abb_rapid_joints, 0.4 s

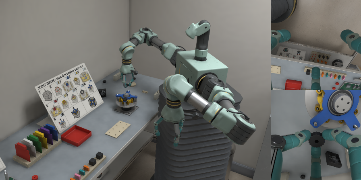R joints 118 73 -116 131 -116 103 -153, 346 -346 149, 0 0 -100, 100 -6 0, 23, tips 0 -18 147, 18 10 146, -17 10 147. L joints 108 78 -78 123 -128 146 81, 327 392 268, 0 0 -100, 1 100 0, 92, tips 0 54 147, 47 -27 147, -46 -27 146. Torso joints 330. Base. Camera 731 1304 1004, -23 -85 -47, -97 25 1
T_ROB_R: MoveAbsJ [117.9,73.4,-115.8,131.3,-116.2,103.4,-153.0], vmax, fine, tool0;
T_ROB_R: g_MoveTo 22.7;
T_ROB_R: Set_thumb [0.0,-18.2,146.5];
T_ROB_R: Set_index [17.6,10.5,146.0];
T_ROB_R: Set_middle [-16.8,9.8,146.6];
T_ROB_L: MoveAbsJ [107.9,77.8,-78.2,123.4,-128.4,146.1,80.9], vmax, fine, tool0;
T_ROB_L: g_MoveTo 91.6;
T_ROB_L: Set_thumb [0.0,53.7,147.1];
T_ROB_L: Set_index [46.8,-27.2,146.8];
T_ROB_L: Set_middle [-46.4,-26.8,146.4];
Set_torso [330.0];
Set_base [0.0,0.0,0.0];

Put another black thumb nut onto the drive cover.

T_ROB_R: MoveAbsJ [115.4,72.4,-116.0,133.7,-117.0,100.4,-152.6], vmax, fine, tool0;
T_ROB_R: g_MoveTo 8.3;
T_ROB_R: Set_thumb [0.0,-14.2,145.5];
T_ROB_R: Set_index [12.6,6.5,144.0];
T_ROB_R: Set_middle [-11.7,6.8,144.6];
T_ROB_L: g_MoveTo 91.7;
T_ROB_L: Set_thumb [0.0,53.8,147.1];
T_ROB_L: Set_index [46.5,-26.9,146.8];
T_ROB_L: Set_middle [-46.7,-26.9,146.4];
